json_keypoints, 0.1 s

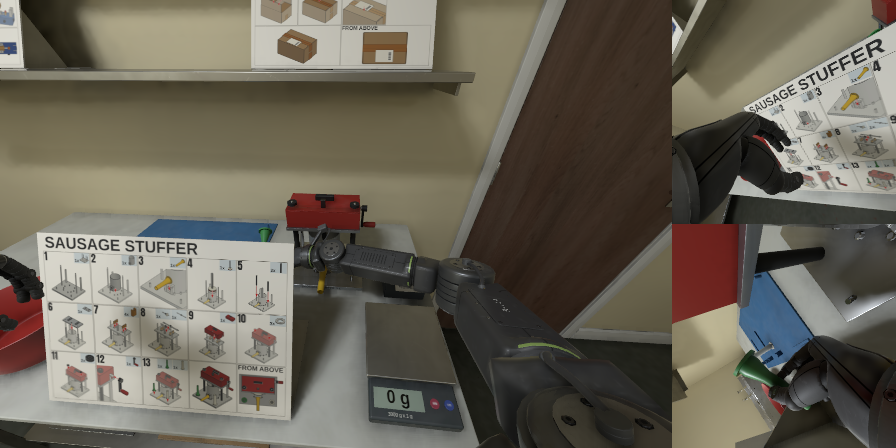R 661 -72 172, 42 82 38, 45 17 -87, 4, tips 14 27 104, 14 50 105, 6 38 53, -8 36 47, -18 35 43. L 492 269 323, -1 0 -100, -100 0 1, 36, tips 13 -15 104, 20 -64 106, 5 -64 105, -8 -34 55, -18 -33 50. Base. Head -25 35. Camera 134 -37 595, 74 -35 -57, -43 -90 0
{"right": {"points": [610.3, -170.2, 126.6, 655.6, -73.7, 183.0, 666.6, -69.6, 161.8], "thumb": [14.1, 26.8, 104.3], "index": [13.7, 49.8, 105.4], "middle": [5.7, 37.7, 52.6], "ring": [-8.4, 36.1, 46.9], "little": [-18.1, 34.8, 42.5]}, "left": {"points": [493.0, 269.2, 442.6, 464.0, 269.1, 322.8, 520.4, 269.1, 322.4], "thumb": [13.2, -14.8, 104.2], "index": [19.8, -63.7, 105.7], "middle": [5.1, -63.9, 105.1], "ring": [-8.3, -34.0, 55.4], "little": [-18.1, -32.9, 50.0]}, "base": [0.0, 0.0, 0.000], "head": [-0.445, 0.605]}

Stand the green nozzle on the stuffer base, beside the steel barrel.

{"right": {"points": [595.9, -161.8, 117.9, 657.2, -79.9, 181.4, 664.5, -74.1, 163.7], "thumb": [15.5, 43.0, 98.2], "index": [16.2, 32.9, 98.5], "middle": [5.7, 37.2, 52.9], "ring": [-8.6, 35.5, 46.5], "little": [-17.5, 34.0, 43.1]}, "left": {"points": [492.9, 269.2, 442.5, 463.9, 269.2, 322.7, 520.5, 269.3, 322.4], "thumb": [12.9, -14.5, 104.2], "index": [19.7, -63.8, 105.2], "middle": [5.3, -64.1, 105.0], "ring": [-8.4, -33.7, 54.8], "little": [-17.9, -32.9, 50.1]}, "head": [-0.442, 0.605]}
